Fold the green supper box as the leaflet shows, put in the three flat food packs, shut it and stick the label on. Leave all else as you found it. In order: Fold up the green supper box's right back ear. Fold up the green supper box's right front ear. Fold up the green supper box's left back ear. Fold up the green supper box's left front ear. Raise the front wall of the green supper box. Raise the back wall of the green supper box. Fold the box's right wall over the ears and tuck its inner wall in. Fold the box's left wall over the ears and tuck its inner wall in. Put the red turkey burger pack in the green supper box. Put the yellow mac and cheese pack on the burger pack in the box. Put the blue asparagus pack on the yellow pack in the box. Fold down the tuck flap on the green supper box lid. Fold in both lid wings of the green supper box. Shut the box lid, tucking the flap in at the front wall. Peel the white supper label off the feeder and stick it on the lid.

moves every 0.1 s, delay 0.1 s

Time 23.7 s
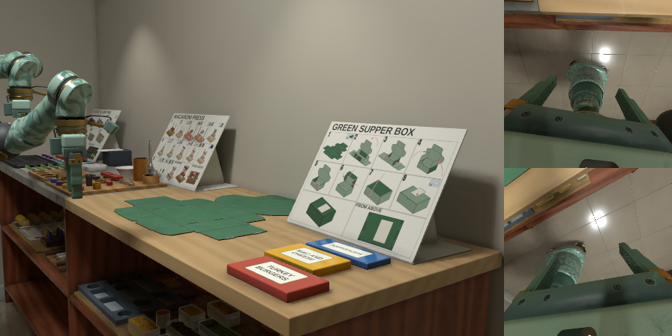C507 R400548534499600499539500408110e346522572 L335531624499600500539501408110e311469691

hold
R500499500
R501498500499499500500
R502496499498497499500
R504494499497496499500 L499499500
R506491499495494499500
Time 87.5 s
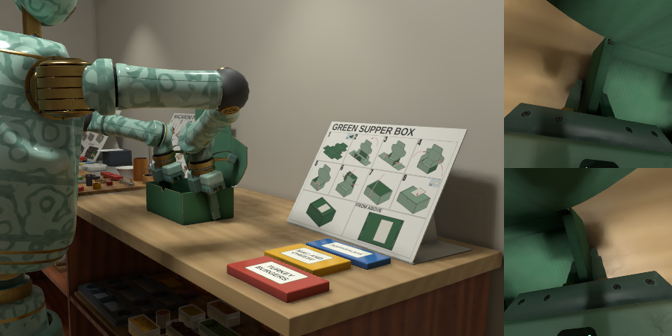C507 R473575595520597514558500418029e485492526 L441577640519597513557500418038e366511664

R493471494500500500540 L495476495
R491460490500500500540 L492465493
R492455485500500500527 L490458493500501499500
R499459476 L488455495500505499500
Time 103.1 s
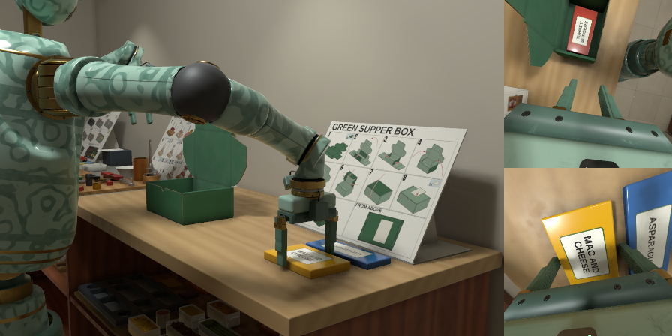C507 R524577502500600500584500555110e477494454 L415516647519594471418499443041e337489672

hold
R500499500500500500497
hold
R500499500501500500497
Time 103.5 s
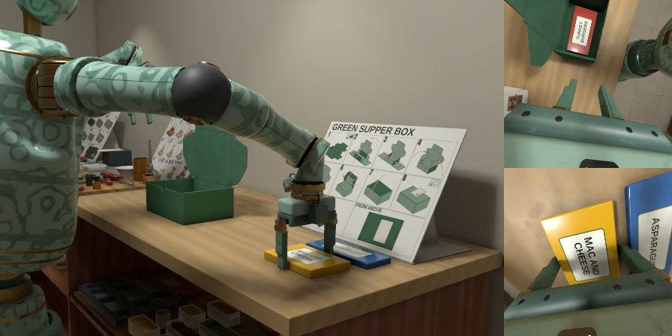C507 R524577502500600500584500555107e477494454 L415516647519594471418499443041e337489672

hold
R499500499500500500497
hold
R500500500500500500497
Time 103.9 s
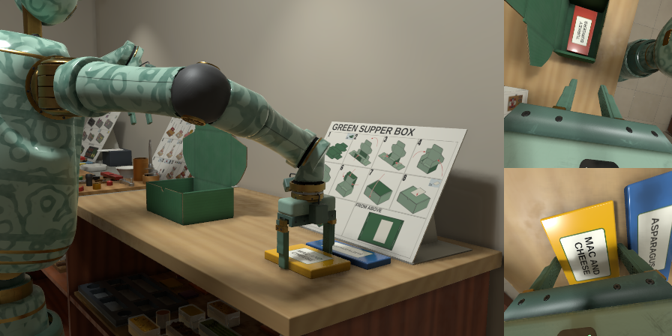C507 R524577502500600501584500555101e477494454 L415516647519594471418499443041e337489672

R500499500
R500498500
R499491501
R498481502500500500497
R496470505
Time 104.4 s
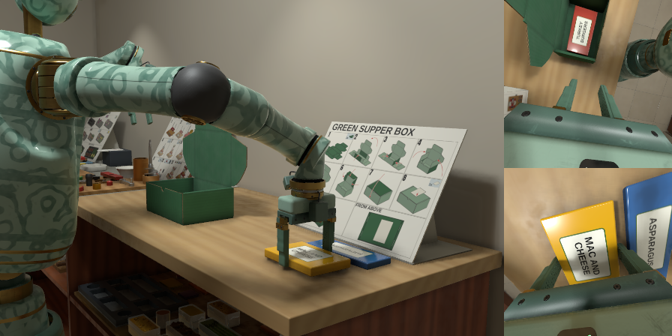C507 R524575502500600501584500555100e477494454 L416516647519594471418499443041e337489672

R492462510
R485460520
R478464530
R473474539500499500500e508489512
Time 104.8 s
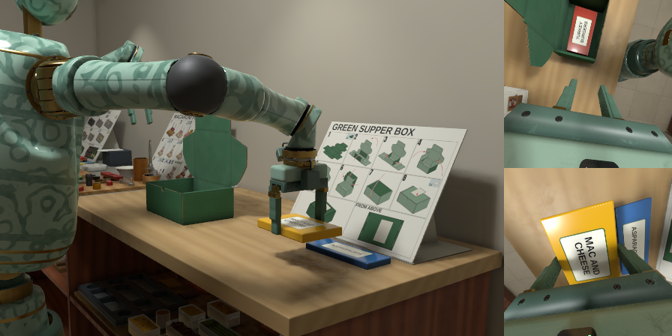C507 R520560509500600501584499555100e476491452 L415516646519594471418499443041e337489672

R470484544
R468489547
R467491547
R467491546500499500500
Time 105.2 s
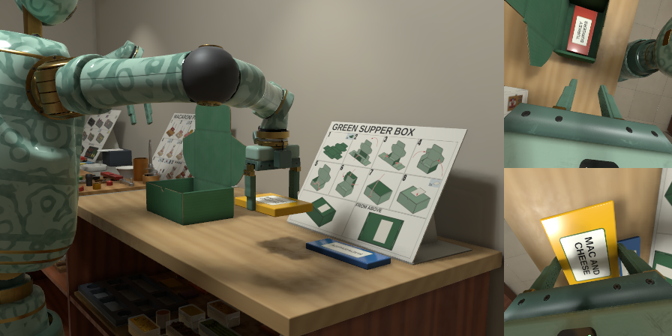C507 R507553528501600500583499555100e480487459 L415516647519594471418499443041e337489672

R468491546e514488536
R468491546e513487541
R468491546500499501500e511488544
R468491546e508488545
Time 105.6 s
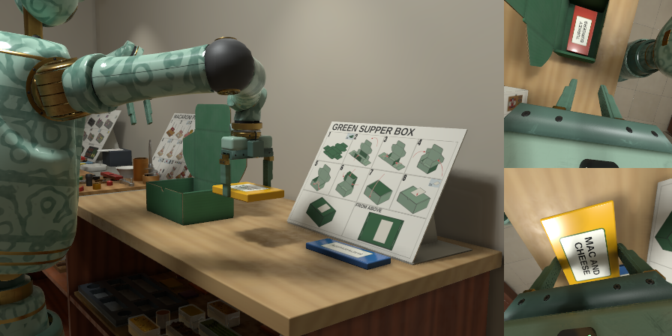C507 R493550548501600500583499556100e486483475 L415516647519594471418499443041e338489672

R468491546
R468493546
R469495546
R471496548
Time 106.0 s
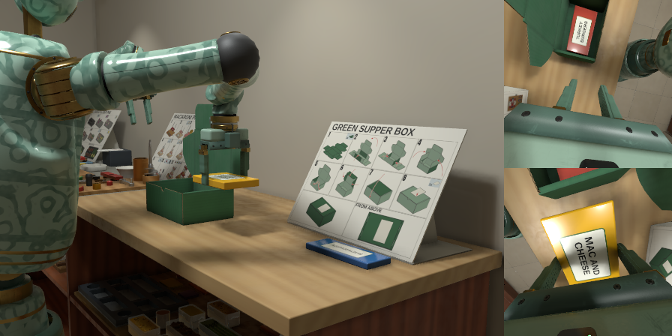C507 R480547569500600500582500557100e489478496 L415516647519594471418499443041e338489672

R471497548
R470498548
R471499549
R472500549
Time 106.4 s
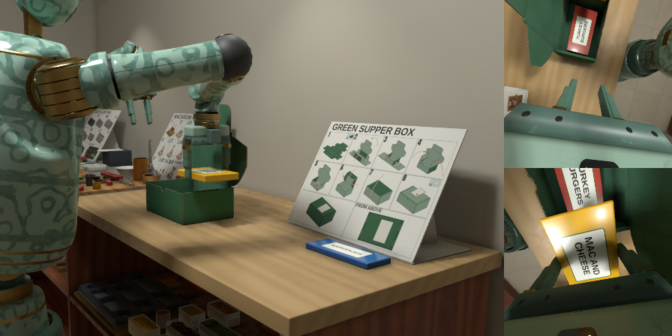C507 R468547590500600500582500557100e486476518 L415516647519594472418499443041e338489672

R473503547
R476507541
R480510534
R486511525
